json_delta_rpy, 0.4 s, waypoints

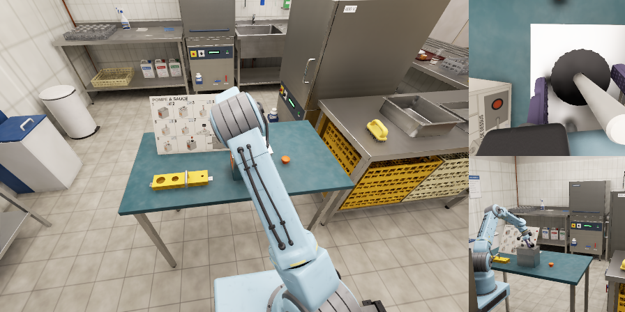R 679 4 1038, 12 -44 -89, -97 -26 0, 71. Base. Camera 21 174 1579, 71 -9 -70, -13 -99 0

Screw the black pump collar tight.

{"arm": {"position": {"x": -22.1, "y": 17.9, "z": 0.5}, "rotation": {"roll": 0.1, "pitch": 0.5, "yaw": 46.5}}, "base": {"forward": 0.0, "left": 0.4, "turn_left": 0.0}}
